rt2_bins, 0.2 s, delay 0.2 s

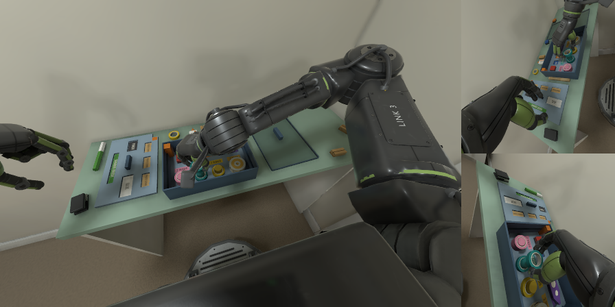R 370 9 881, 10 -5 -99, 70 71 3, 37, tips 15 20 124, 24 72 125, 7 73 125, -10 42 56, -22 42 51. L 339 281 1003, -1 0 -100, -71 70 1, 35, tips 15 -22 124, 24 -71 125, 6 -72 125, -10 -40 66, -22 -39 59. Base. Head -15 52. Camera 94 -18 1266, 60 -17 -79, -27 -96 0

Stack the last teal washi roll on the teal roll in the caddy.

0 128 128 125 128 128 128 195 128 128 128 128 128 128 128 128 128 128 128 128 128 128 128 128 128 128 128 128 128 163 128 128 128 128 128 128 128 128 128 128 128 128 128 128 128 128 128 128 128 128
